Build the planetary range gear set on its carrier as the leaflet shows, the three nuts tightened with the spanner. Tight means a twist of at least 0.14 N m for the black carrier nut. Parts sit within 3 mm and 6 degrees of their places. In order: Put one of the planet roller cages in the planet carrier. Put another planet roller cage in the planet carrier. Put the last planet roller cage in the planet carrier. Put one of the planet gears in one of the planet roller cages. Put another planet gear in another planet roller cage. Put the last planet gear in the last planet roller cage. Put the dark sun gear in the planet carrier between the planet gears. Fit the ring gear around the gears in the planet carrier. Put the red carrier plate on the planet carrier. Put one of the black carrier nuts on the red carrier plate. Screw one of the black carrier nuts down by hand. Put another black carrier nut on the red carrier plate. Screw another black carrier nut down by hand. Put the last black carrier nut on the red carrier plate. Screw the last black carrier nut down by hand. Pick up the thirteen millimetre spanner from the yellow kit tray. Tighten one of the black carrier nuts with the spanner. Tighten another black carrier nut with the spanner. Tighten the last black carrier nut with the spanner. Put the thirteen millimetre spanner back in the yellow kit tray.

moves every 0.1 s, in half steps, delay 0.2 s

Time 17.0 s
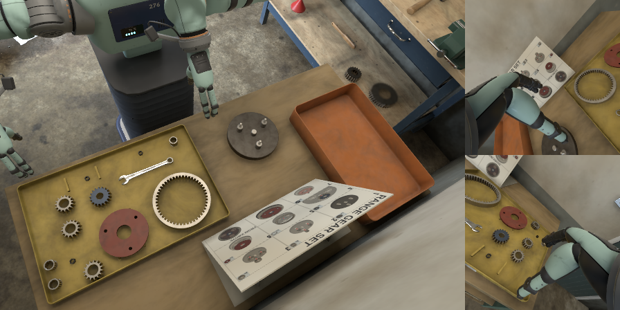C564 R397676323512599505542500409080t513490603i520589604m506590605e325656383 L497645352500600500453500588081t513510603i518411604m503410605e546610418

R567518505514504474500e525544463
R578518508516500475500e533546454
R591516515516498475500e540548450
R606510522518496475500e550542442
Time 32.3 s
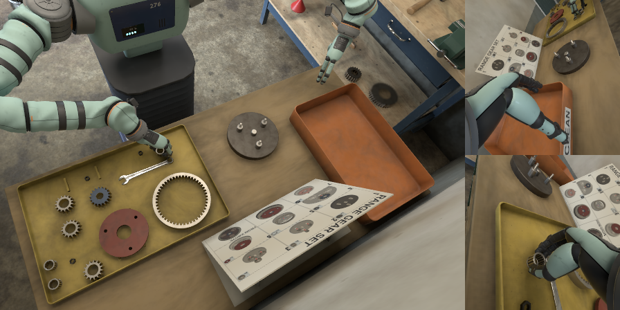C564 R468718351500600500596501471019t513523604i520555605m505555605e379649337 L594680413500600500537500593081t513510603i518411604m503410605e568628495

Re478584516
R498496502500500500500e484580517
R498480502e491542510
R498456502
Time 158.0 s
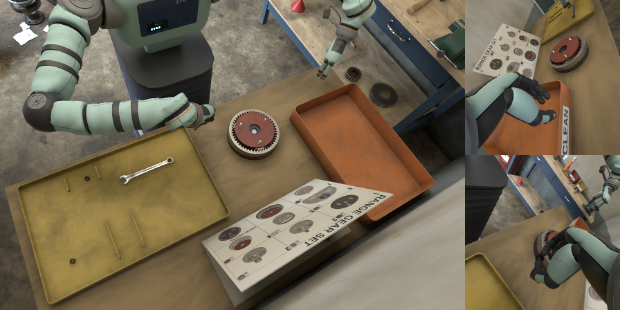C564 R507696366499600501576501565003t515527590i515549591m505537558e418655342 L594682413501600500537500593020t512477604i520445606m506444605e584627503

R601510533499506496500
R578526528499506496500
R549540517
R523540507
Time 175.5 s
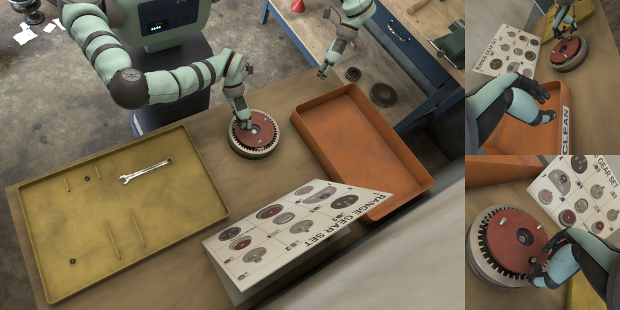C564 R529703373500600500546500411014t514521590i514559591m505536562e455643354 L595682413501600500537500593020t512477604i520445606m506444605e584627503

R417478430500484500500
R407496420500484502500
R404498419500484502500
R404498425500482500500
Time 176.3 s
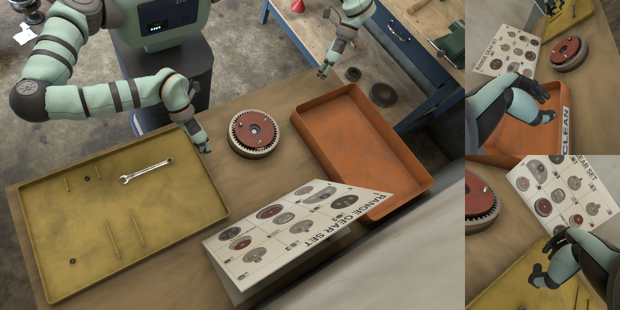C564 R492696342500600500567500426013t514521590i514558591m505536562e403645343 L594682413501600500537500593020t512477604i520445606m506444605e584627503

R387500454500484500500
R385500464500482502500
R381500473502482502500
R379502481502484500500
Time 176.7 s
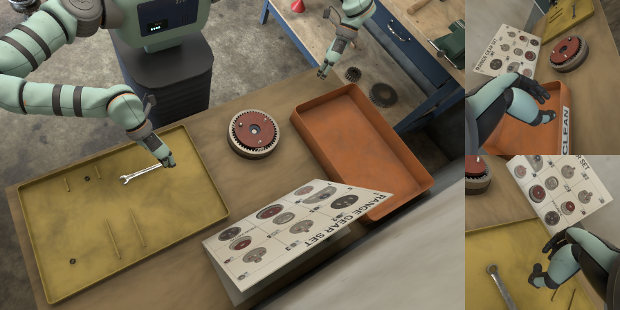C564 R467696332500600499576499435013t514521590i514558591m505536562e376642354 L594682413501600500537500593020t512477604i520445606m506444605e584627503

R380502485500484500500
R379502489500482502500
R381502490502482502500
R385508490502484500500
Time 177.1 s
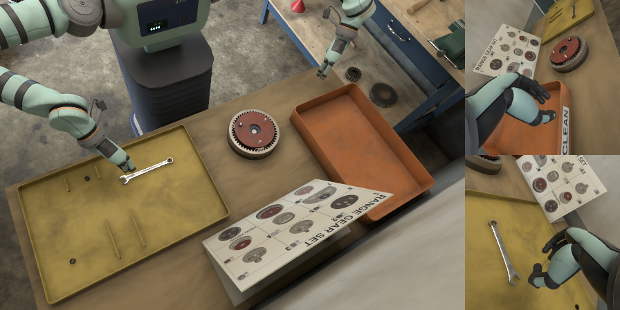C564 R441697328500600499584500446013t514521590i514558591m505536562e357633372 L594682413501600500537500593020t512477604i520445606m506444605e584627503

R394518490500486500500
R424538493500490500500
R456552496500494502500
R480548498500496502500
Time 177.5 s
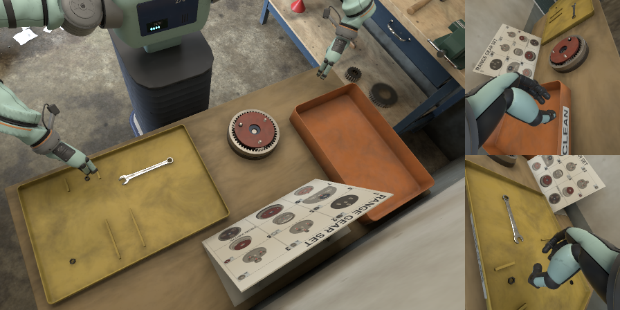C564 R419702326501600500589499454013t514521590i514558591m505536562e352627383 L594682413501600500537500593020t512477604i520445606m506444605e585627503

R494534501
R499516504
hold
hold
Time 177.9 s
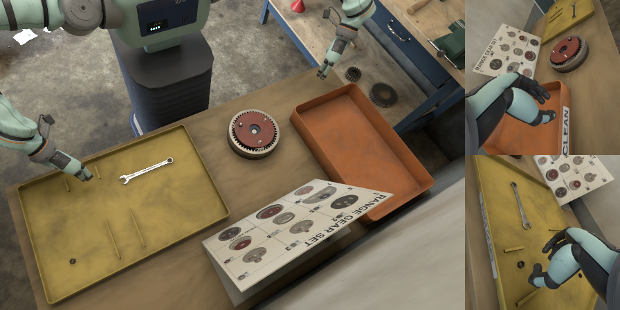C564 R416710325500600500589500455013t514521590i514558591m505536562e353629381 L594682413501600500537500593020t512477604i520445606m506444605e585627503

hold
hold
hold
R502496500
hold
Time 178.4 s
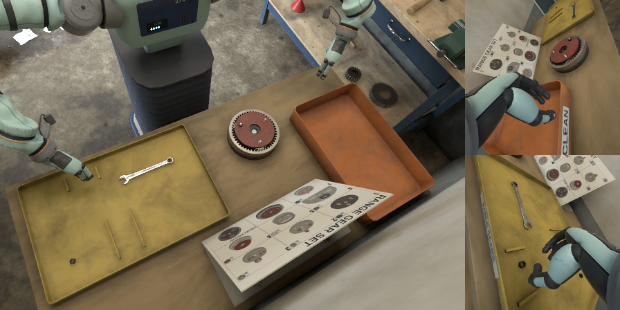C564 R416710326500600500589500455013t514521590i514558591m505536562e353629381 L594682413501600500537500593020t512477604i520445606m506444605e585627503

hold
R500498502
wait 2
R499518504
R501540506
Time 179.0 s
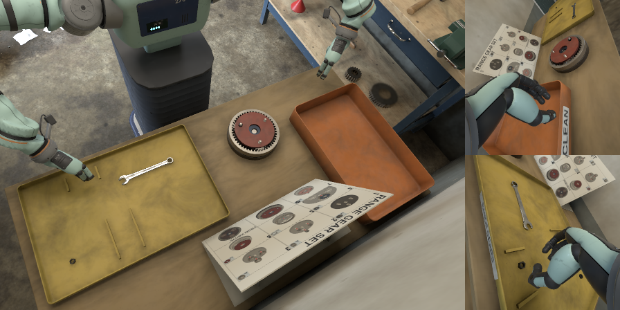C564 R417710325500600500590500455013t514521590i514558591m505536562e353629381 L594682413501600500537500593020t512477604i520445606m506444605e585627503

R499550504502500500500
R498548502
R500538502
R500526502
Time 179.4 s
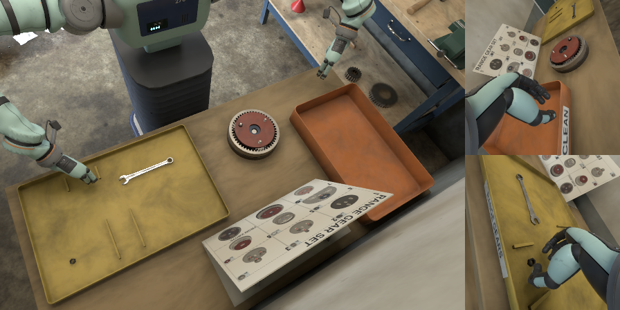C564 R417721326500600501590501455013t514521590i514558591m505536562e354634377 L594682413501600500537500593020t512477604i520445606m506444605e585627503

R499512504
hold
hold
R498502502i500500501
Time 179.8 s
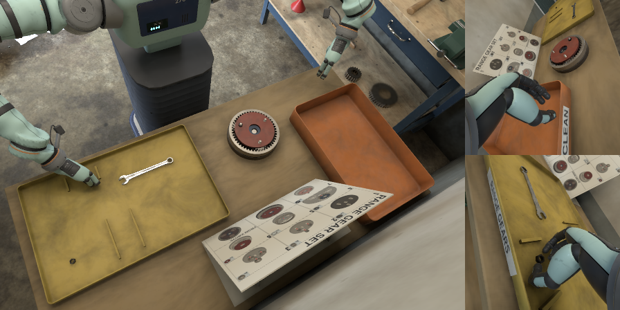C564 R417724326500600500589500455013t514521590i514558590m505536562e354636375 L594682413501600500537500593020t512477604i520445606m506444605e584627503

Ri500500502
hold
Rt501502501i500499502
Rt500505500i500496501
hold
Rt500504500i500496501
Ri500496501
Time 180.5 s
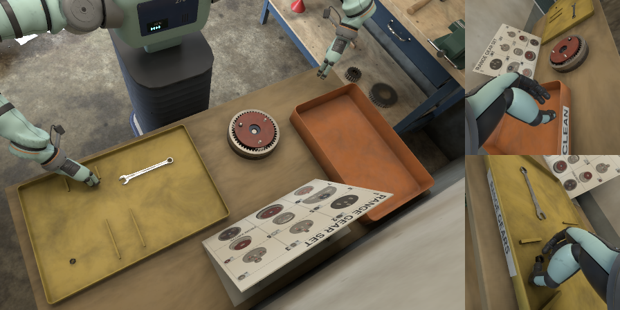C564 R417724326500600500589500455008t514525590i515554591m505536562e354636375 L594682413501600500537500593020t512477604i520445606m506444605e585628503

Ri500496501
Rt500502500i500496501
Ri500496501
Rt500499500i500499500
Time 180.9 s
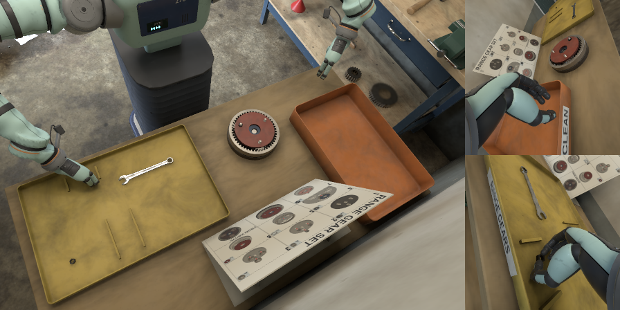C564 R417724326500600500589500455004t514527590i515550591m505536562e354636375 L594682413501600500537500593020t512477604i520445606m506444605e585628503

Rt500500499m500500498
Rt501502499i500498499m500500497
R498492502i500498500
R498478502m500500498
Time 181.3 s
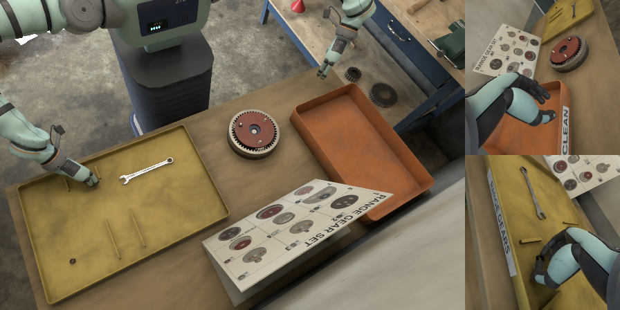C564 R417724326500600500589500455004t514527590i515550591m505536560e354636375 L594682413501600500537500593020t512477604i520445606m506444605e585628503

R498458502
R500438502
R503412503
R511396505500498500500
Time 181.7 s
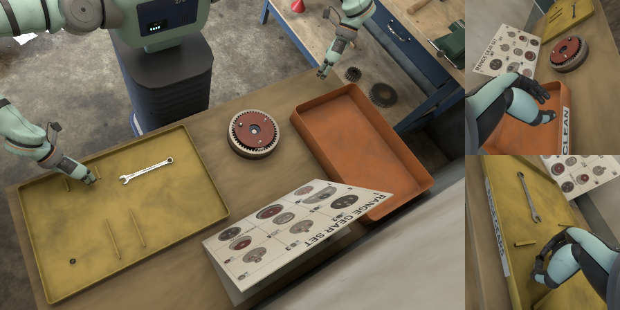C564 R417716326500600500589500455003t515527590i515549591m505536559e353631379 L594682413501600500537500593020t512477604i520445606m506444605e584627503

R540408513500494500500
R573432521500490498500i501497499m500501499
R599464524500486498500
R611488527500486500500
